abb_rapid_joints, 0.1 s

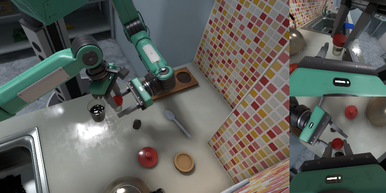R joints 49 47 -50 123 -123 95 -139, 542 -205 192, 32 11 -94, 33 -94 0, 37. L joints 40 -7 -37 66 -88 83 -76, 543 -207 151, -44 -86 -25, -89 45 1, 60. Torso joints 736. Base. Camera 809 -491 755, -28 51 -81, 83 56 7
T_ROB_R: MoveAbsJ [49.3,46.8,-50.4,122.8,-123.3,95.0,-139.3], vmax, fine, tool0;
T_ROB_R: g_MoveTo 36.7;
T_ROB_L: MoveAbsJ [39.7,-6.6,-37.4,65.7,-87.6,82.6,-76.0], vmax, fine, tool0;
T_ROB_L: g_MoveTo 60.2;
Set_torso [736.0];
Set_base [0.0,0.0,0.0];

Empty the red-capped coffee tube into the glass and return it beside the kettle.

T_ROB_R: g_MoveTo 1.2;
T_ROB_L: MoveAbsJ [39.9,-6.3,-37.3,65.6,-87.4,82.8,-76.1], vmax, fine, tool0;
